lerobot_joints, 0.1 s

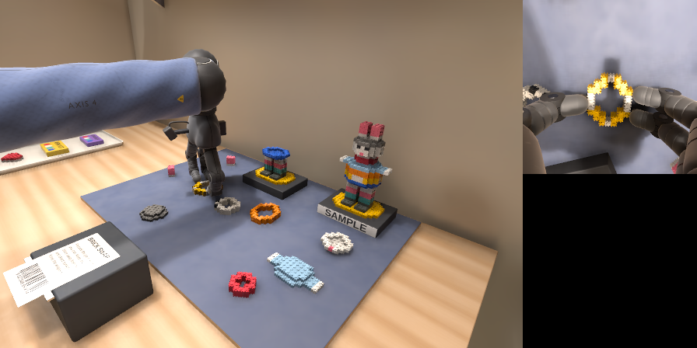R joints 22 -6 5 74 -56 -100 -16, 801 -121 20, -1 -1 -100, 35 94 -1, 49, tips 0 -36 160, 15 35 161, -15 35 162. Torso joints 926. Base. Camera 417 -638 356, 67 60 -43, 68 -74 2
{"j1.pos": 22.3, "j2.pos": -6.3, "j3.pos": 5.0, "j4.pos": 73.7, "j5.pos": -55.7, "j6.pos": -99.8, "j7.pos": -16.1, "grip.pos": 32, "thumb_x.pos": 0.0, "thumb_y.pos": -36.3, "thumb_z.pos": 159.7, "index_x.pos": 15.2, "index_y.pos": 34.9, "index_z.pos": 161.4, "middle_x.pos": -15.2, "middle_y.pos": 35.0, "middle_z.pos": 161.6, "t1.pos": 926.0, "forward.pos": 0.0, "left.pos": 0.0, "turn_left.pos": 0.0}

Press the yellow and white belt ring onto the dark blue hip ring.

{"j1.pos": 22.3, "j2.pos": -6.3, "j3.pos": 5.0, "j4.pos": 73.7, "j5.pos": -55.8, "j6.pos": -99.8, "j7.pos": -16.1, "grip.pos": 27, "thumb_x.pos": 0.0, "thumb_y.pos": -31.8, "thumb_z.pos": 158.7, "index_x.pos": 15.2, "index_y.pos": 30.9, "index_z.pos": 160.4, "middle_x.pos": -15.2, "middle_y.pos": 31.0, "middle_z.pos": 160.6, "t1.pos": 926.0, "forward.pos": 0.0, "left.pos": 0.0, "turn_left.pos": 0.0}
